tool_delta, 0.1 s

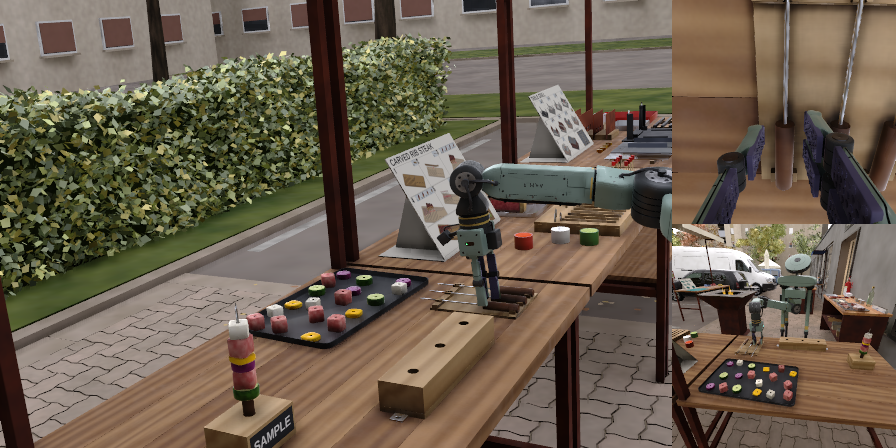R 262 576 1588, 9 99 -5, 50 0 87, 34. Base. Camera 1437, -2 24 97, 100 9 0

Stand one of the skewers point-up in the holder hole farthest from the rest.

R501500514
